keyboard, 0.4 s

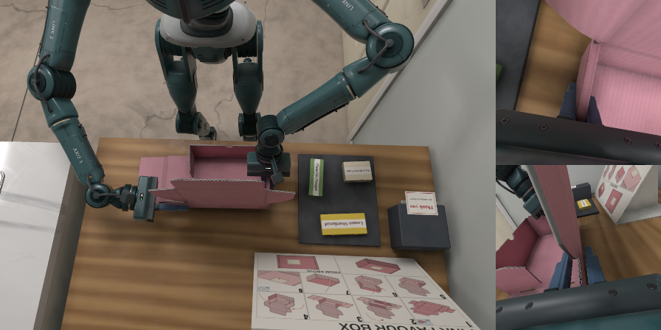R -190 848 186, 97 25 -3, -2 -2 -100, 21. L 33 897 234, -1 90 -43, -100 0 3, 8. Base. Camera 920, -2 95 32, 100 3 0

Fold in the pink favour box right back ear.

R> a32 r8 w1 z2 L> x8
